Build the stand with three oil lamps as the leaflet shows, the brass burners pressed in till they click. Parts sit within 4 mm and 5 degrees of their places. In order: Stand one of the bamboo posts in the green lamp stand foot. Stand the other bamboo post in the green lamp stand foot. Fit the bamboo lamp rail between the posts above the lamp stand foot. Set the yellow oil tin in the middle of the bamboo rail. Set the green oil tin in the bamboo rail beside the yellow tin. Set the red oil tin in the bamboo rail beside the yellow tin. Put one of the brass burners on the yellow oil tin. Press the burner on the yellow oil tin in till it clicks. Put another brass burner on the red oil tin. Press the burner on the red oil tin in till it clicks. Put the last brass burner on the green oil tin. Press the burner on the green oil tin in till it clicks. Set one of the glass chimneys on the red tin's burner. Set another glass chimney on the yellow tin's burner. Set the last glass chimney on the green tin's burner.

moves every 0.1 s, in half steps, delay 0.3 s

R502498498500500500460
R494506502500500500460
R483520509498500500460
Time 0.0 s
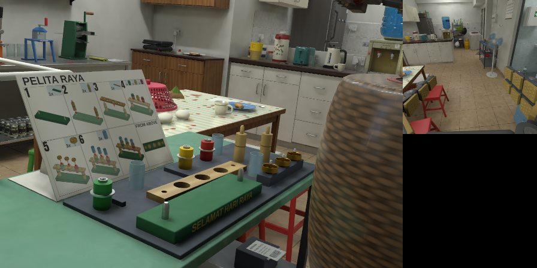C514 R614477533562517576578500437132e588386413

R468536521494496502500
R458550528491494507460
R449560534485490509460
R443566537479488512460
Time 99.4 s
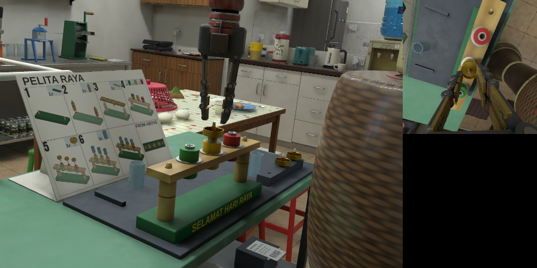C514 R512542470500600500598500479030e543377442

R524488524502500500500
R538504545504502500500
R552518566508502497500
R565528579514502497500
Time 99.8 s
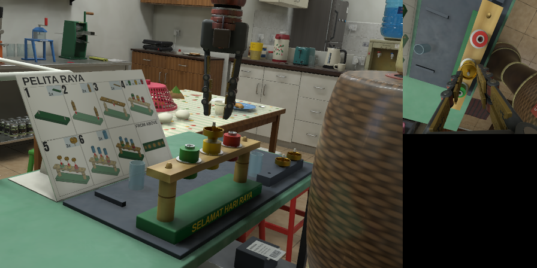C514 R514539473500600500598500479036e546375442

R569532584518504494500
R569534584520506494500
R567532585522506494500
R567532585522504494500
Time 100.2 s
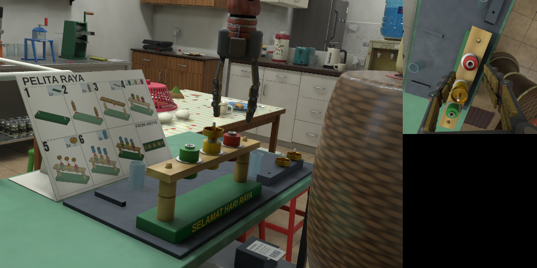C514 R527545489502600508597499477067e550379451

R569532584521504492500
R569532584521504492500
R567532585524506494500
R567532585524506494500
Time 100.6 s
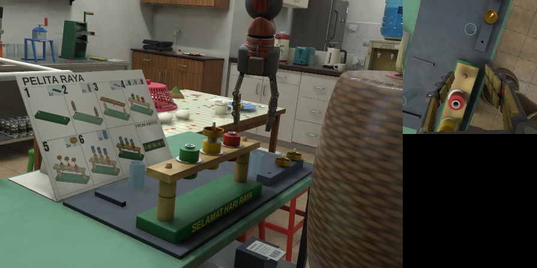C514 R541553507507598521597499474067e557388457

R567532585524504494500
R565530585522504494500
R565532583522506494500
R565532583522506494500
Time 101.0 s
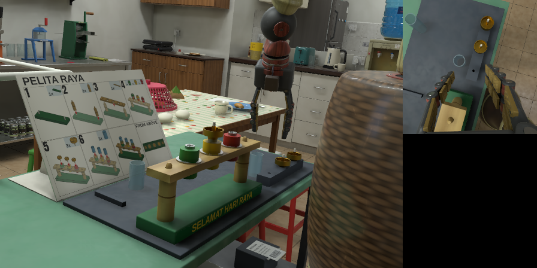C514 R555561525511593535596499471067e566402458

R567532581522504494500
R560526573518502494500
R549522560512502497500
R536514545508502497500
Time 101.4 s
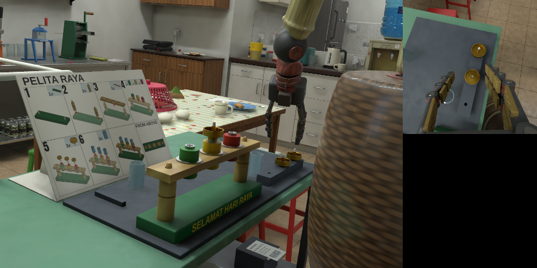C514 R569568543516587546594500467067e574418459

R525510532
R516504519
R509500509
hold
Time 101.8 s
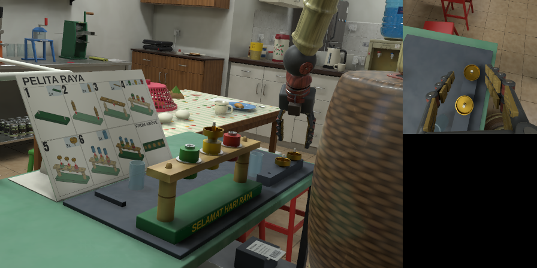C514 R578573554519584550594500466067e578426463

R502496498502500500500
hold
hold
hold
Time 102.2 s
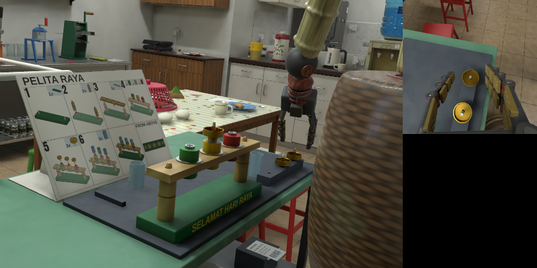C514 R579573555519584551594500466067e578427464

hold
R498496496
R498496494
R498496494
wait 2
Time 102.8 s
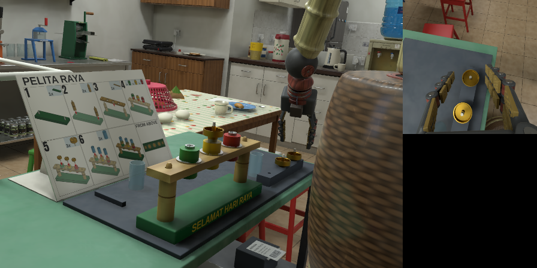C514 R579573555519584551594500466067e578427463

hold
R502512498
R504528498
R504540496
R502538496
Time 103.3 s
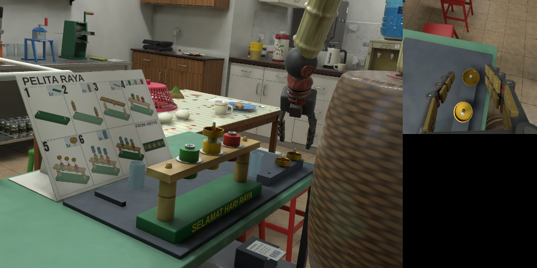C514 R579574555519584551594500466067e578428463

R500530496e497530510
R500518496e497518512
hold
R502498496
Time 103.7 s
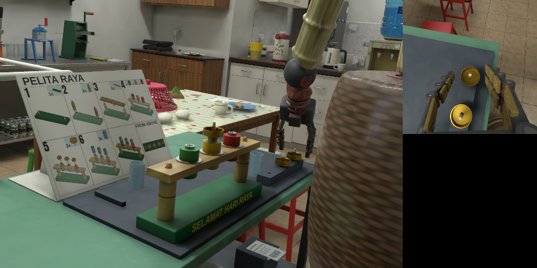C514 R579582555519584551594500466067e578436465

hold
hold
R500496498500500500460
R500496498500500500460
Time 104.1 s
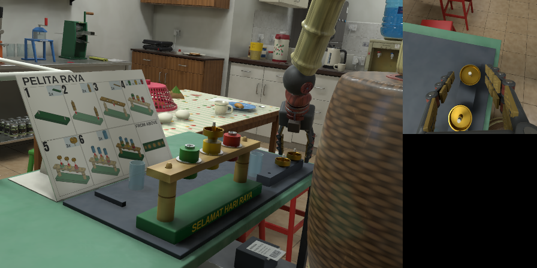C514 R579584555519584551594500466067e578436465

R500496496500500500460
hold
R500496496502500500460
R500496498502500500460
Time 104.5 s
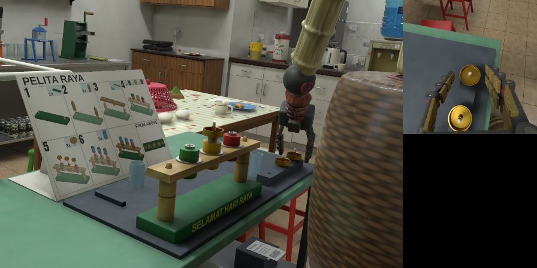C514 R579584555519584551594500466064e578436466

R500496498500500500460
R502496498500500500490
R502496498500500500490
R502496496500500500490
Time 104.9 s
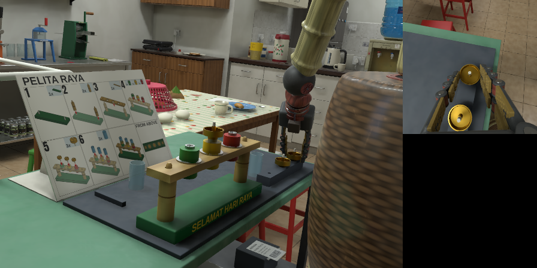C514 R579584555519584552594500466044e578437465

R500494498
R500482496
R500468498
R500456498
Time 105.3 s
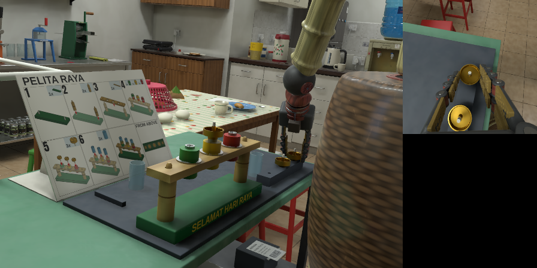C514 R579584555519584551594500466043e578436465

R499450494
R495446488
R486448477
R468450455500498500500
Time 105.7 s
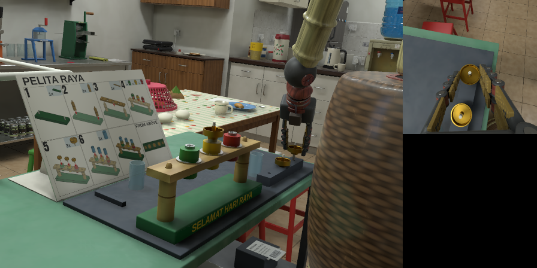C514 R579576555519584551594500466043e578429464

R450450436500494500500
R441454425500494500500
R439458421500492500500
R439460421498492500500
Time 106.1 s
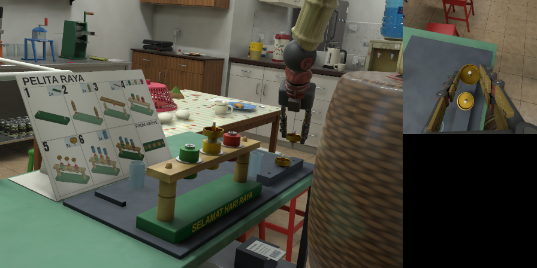C514 R573566546518584552595500468043e576419456

R439460421498492500500
R439460423498492500500
R439460421500492500500
R439458421500492500500
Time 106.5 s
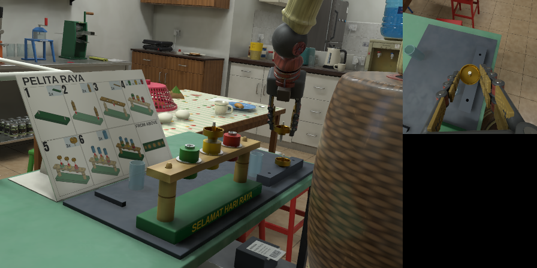C514 R560557530515584553596500473043e571410444

R441460419498492500500
R439460421498492500500
R439460423498492500500
R439460423498492500500
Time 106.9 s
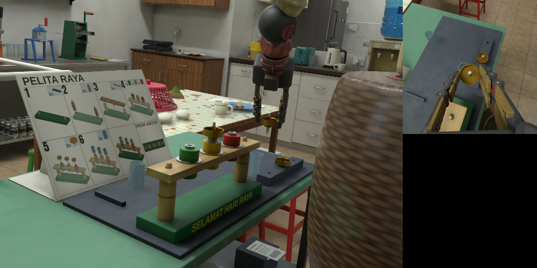C514 R547549514512583554598500479043e568401432

R439460423498492502500
R441462425498494502500
R446468430498496500500
R459480447498496500500
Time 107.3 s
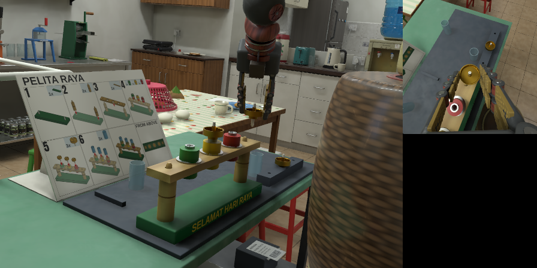C514 R535542499509583554599500484043e566395425

R477494470
R489506487e479502508
R496512494e479508512
R500514496e485512507
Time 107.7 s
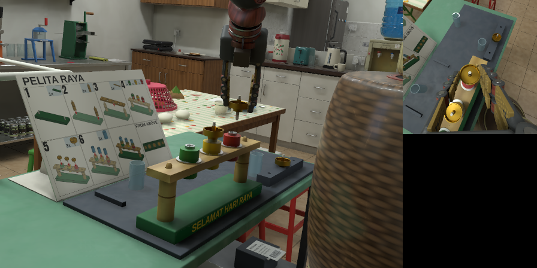C514 R524537486507584554599500487043e563388417

R504516496e488514505
R504508498
R502504500
hold
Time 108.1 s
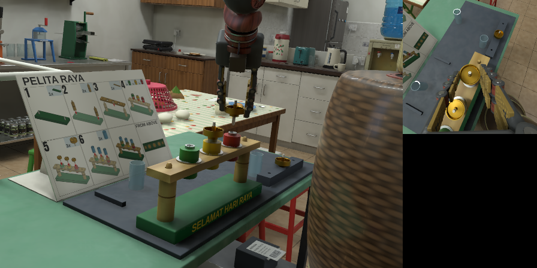C514 R524540485507584554599500487043e560390419

hold
hold
hold
hold
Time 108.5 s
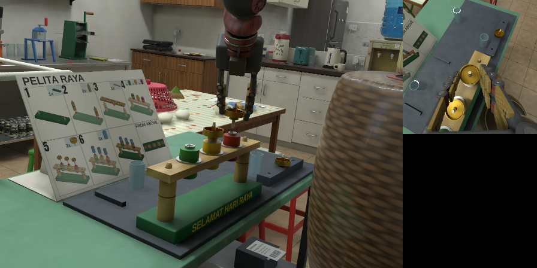C514 R523541485507584554599500487043e559391419

R506498501
hold
hold
R504496502
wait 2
R502498500
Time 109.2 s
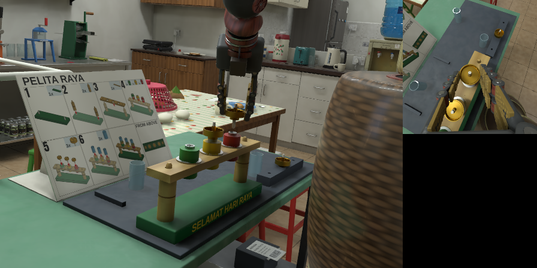C514 R524541485507584554599500487043e560391419

R502502500
R502504500
R502506500502500500500
R502506500
R502508500
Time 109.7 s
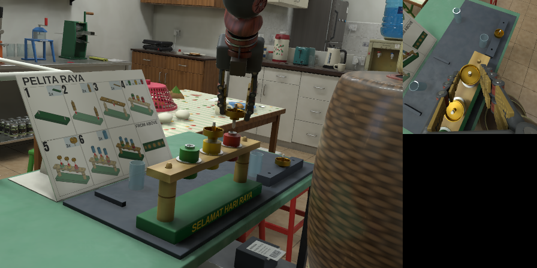C514 R524542485507584554599500487043e559391420

R502508500
R504508500
R504506500
R504506500
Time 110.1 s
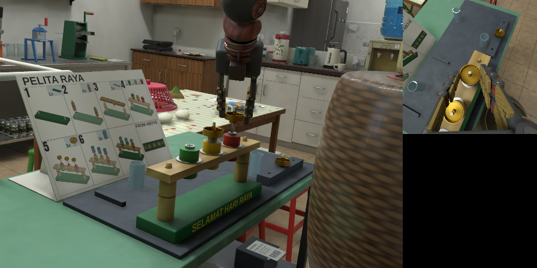C514 R524544485508583555599500487043e558393420

R502506500
R502508500
R502508500
R504508500
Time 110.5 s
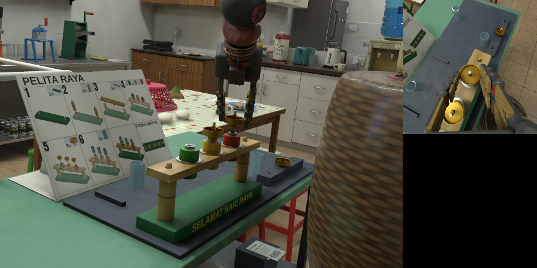C514 R524546485507583555599500487043e558395420

R504506500
R504506500
R502506500
R502502500
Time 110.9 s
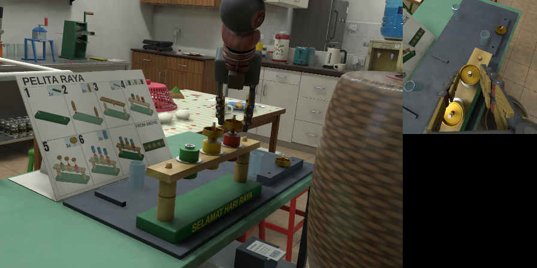C514 R524548485507583555599500487043e557397421

R504498500
hold
hold
hold
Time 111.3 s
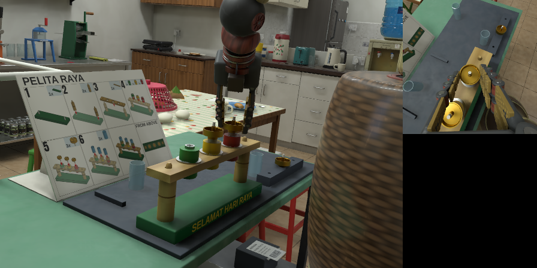C514 R524549485507583555599500487043e557397421

hold
hold
R502498500500500500510
hold
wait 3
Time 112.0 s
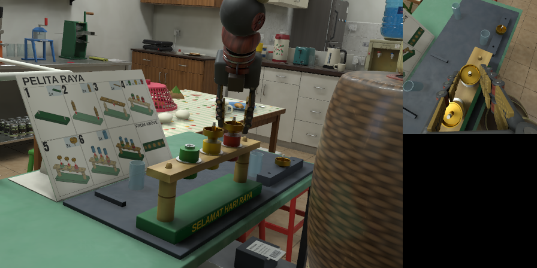C514 R524549485507583555599500487043e557397421

hold
R504494502492500503500
R506492503476500504500
R504490506466500505500
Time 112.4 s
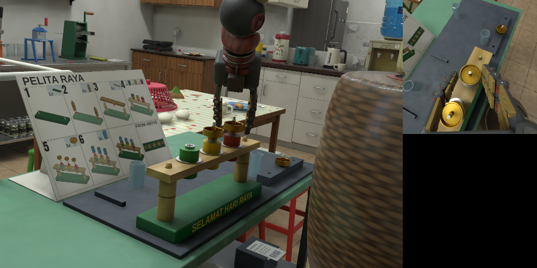C514 R524549485507583555599500487053e557397421

R503490508460500503500
R502490506462500503500
R502490506468500505500
R504492504472500504500
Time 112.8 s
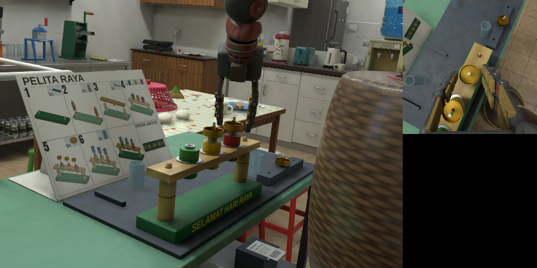C514 R524548486505592539599500487053e556391427

R506490501472500504500e487484563
R506492501472500502500
R504490502472500504500
R502494500478500504500
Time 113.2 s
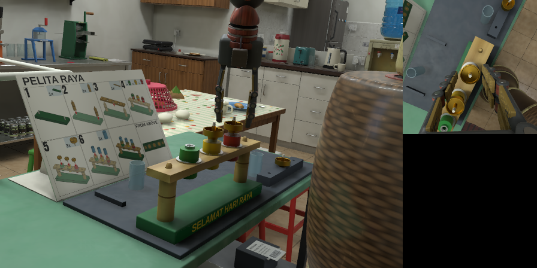C514 R524546488502599515599500487053e549380447

R500496500
hold
R500496496
hold
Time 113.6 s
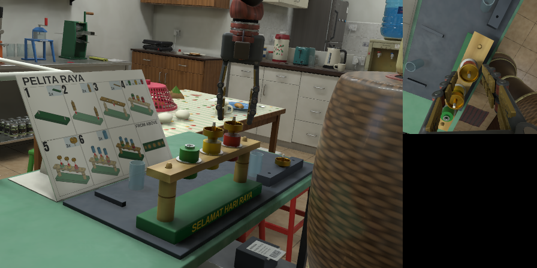C514 R525545488500600501599500487053e550380453

hold
hold
hold
hold
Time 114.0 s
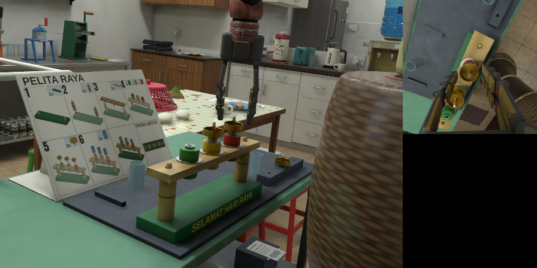C514 R524545488500600501599500487053e550380453

hold
hold
R500498498500500500477
hold
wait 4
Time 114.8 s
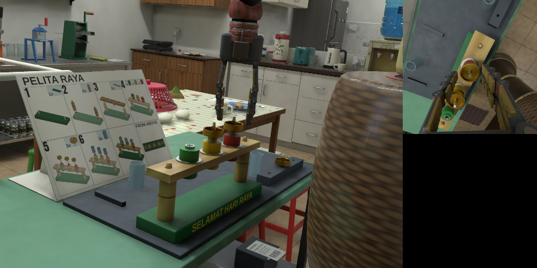C514 R524545488500600501599500487053e550380453

hold
hold
hold
R502502498498500502500
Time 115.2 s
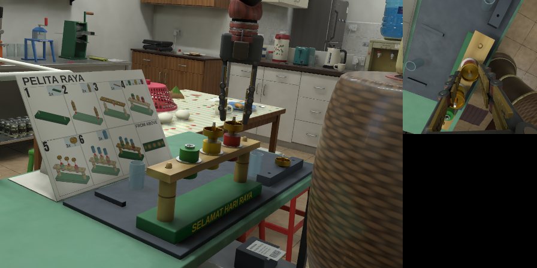C514 R524545488500600501599500487030e550380453

R502508496
R504516496
R503520494
R505528492
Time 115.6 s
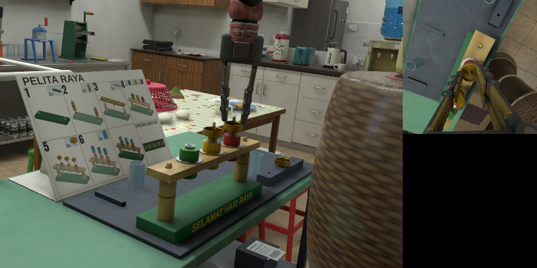C514 R524546488500600500599500487030e550381454

R505534490
R507538489
R507542489
hold
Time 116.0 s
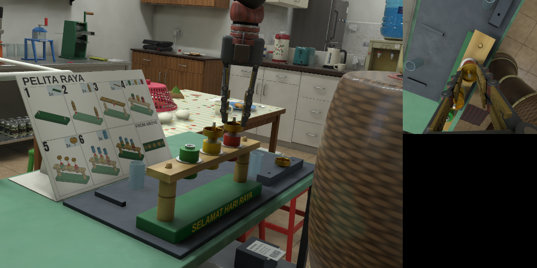C514 R524547488499600501599501487031e549381455

R507538489
R503524492
R502506496
R500484498
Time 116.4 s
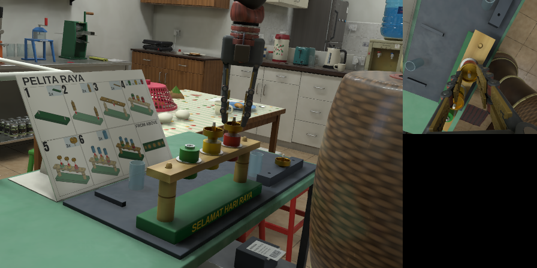C514 R524547488499600501599501487031e549382455

R500464498
R504464498
R506480496
hold
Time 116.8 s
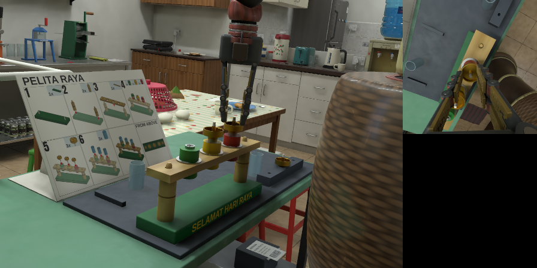C514 R523544488500600500599500487030e551379452

hold
hold
R502492500500500500537
R506484499
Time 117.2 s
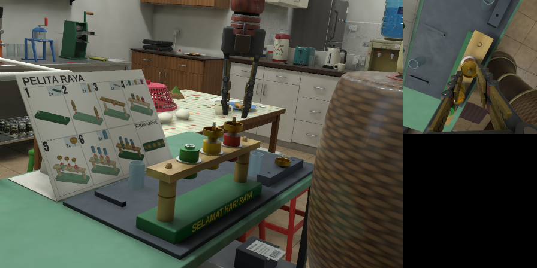C514 R524542488499600500599501487030e552378451

R508482505
R513488511
R522498522502504498500
R531510536506508498500
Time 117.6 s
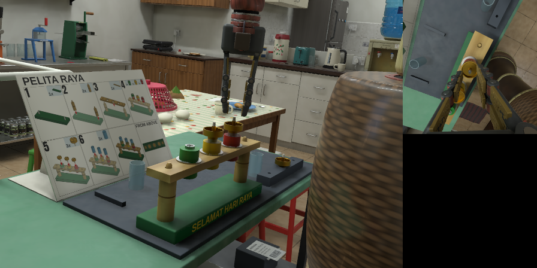C514 R525540488499600500599501487030e553376450

R540522551512516495500
R551532558517522491500
R553538562521526488500
R553538560523528488500
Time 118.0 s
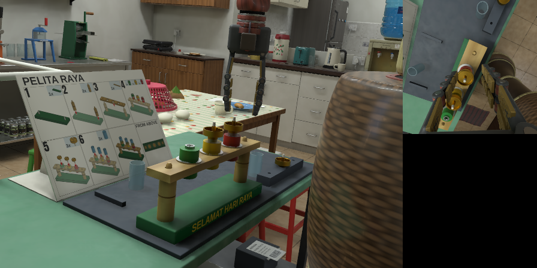C514 R529541494501600503598500483056e555377453

R551536562523528488500
R551534560523528488500
R553536560523528488500
R551536562525528488500
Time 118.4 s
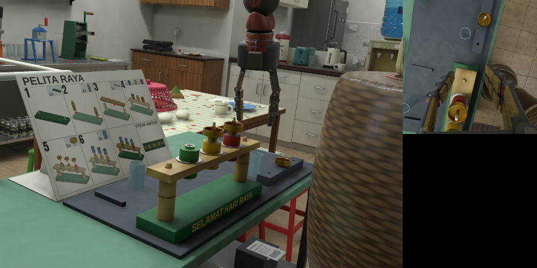C514 R542551509512598517592495462067e556387460

R551536562525528488500
R551534562523528490500
R553536560523528490500
R553536558523526488500
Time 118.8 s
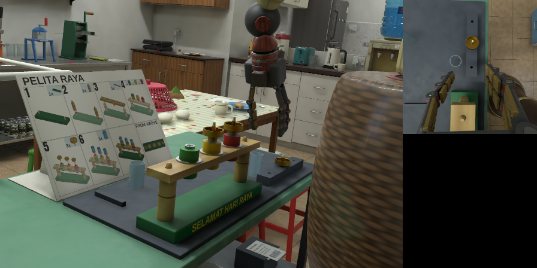C514 R553559522524593528582496443067e557400464

R544536550517518491500
R533534539512512495500
R520526522
R511518509
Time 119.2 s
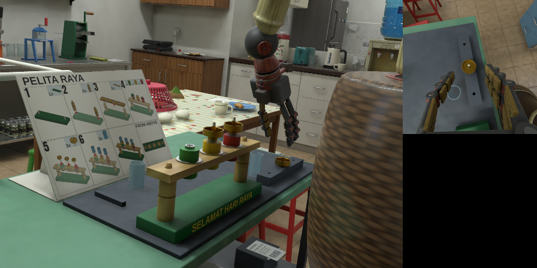C514 R563568535536587535571499429067e558413469

R504508500
R502506496
hold
hold
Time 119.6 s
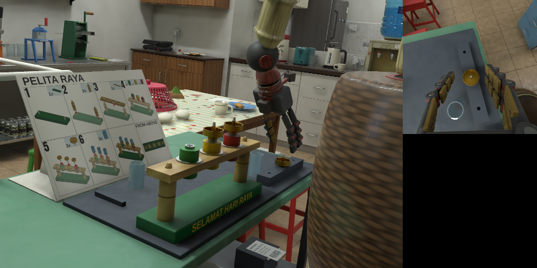C514 R566573538538586535569500427067e559418472

hold
hold
hold
hold
R500496496
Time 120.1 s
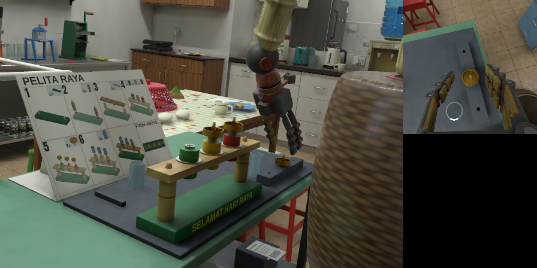C514 R566573538538585536569500427067e559419472

hold
R500496496
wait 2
R502512496
R502528496
R501540494
R500540496
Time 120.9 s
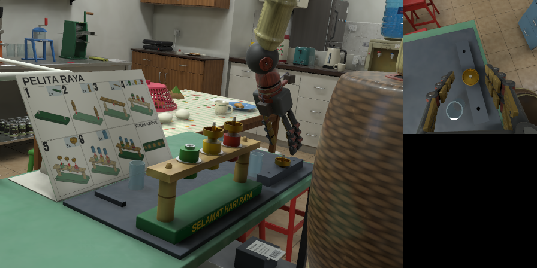C514 R566574538538585536569500427067e559420472

R500532496
R500520496
hold
hold
